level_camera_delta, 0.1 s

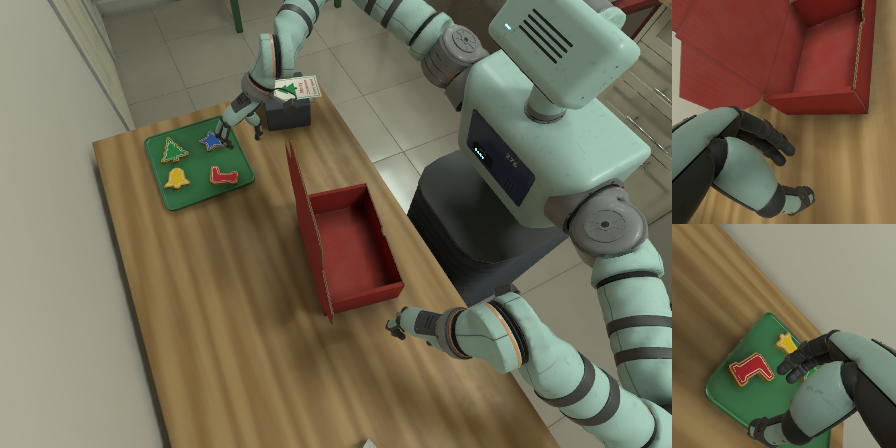R -169 657 566, 2 100 1, -93 2 -38, 48, tips 13 9 104, 17 69 105, 3 71 105. L 161 630 145, 15 99 -7, 90 -17 -41, 32, tips 13 -16 104, 18 -62 106, 4 -61 106. Base. Camera 759, 4 87 48, 100 -5 0

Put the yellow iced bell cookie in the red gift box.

R441504487500509501501t500499500i500501500m500500500 L500501500500500500501t499500500i500500500m500500500
